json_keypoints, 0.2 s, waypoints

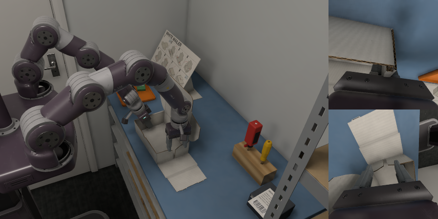R 531 -143 103, -2 1 -100, -99 13 2, 61. L 515 116 21, 41 1 -91, -2 100 0, 14. Base. Camera 105 -848 956, 36 69 -63, 89 -45 1
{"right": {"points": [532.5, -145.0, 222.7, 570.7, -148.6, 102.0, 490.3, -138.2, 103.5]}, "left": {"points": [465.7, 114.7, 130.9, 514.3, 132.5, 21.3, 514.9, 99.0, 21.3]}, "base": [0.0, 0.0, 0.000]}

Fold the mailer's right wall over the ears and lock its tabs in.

{"right": {"points": [529.8, -187.2, 226.0, 569.3, -200.0, 106.4, 495.5, -166.7, 105.8]}, "left": {"points": [464.5, 114.5, 123.0, 515.3, 130.2, 14.4, 515.7, 100.7, 14.4]}, "base": [0.0, 0.1, 0.000]}
